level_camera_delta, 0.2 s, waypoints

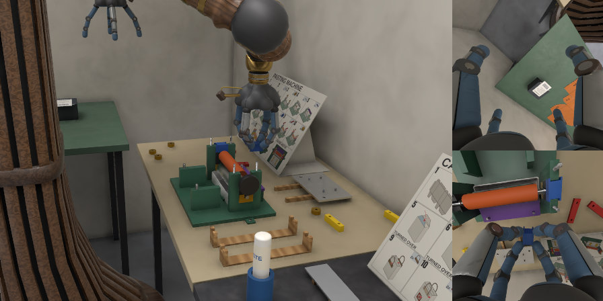R 100 455 1295, 1 100 0, 57 0 82, 31, tips 0 -25 179, 28 2 178, 2 26 178, -26 -1 178. L -468 223 1950, 0 100 0, 31 0 -95, 195, tips 0 110 179, 110 0 179, 0 -110 179, -110 0 179. Base. Camera 605, 1 35 94, 100 -2 0

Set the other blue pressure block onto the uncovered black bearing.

R483469415500497500485t500505498i493494497m494493497r506506497 L500499499500500500500 B500500500
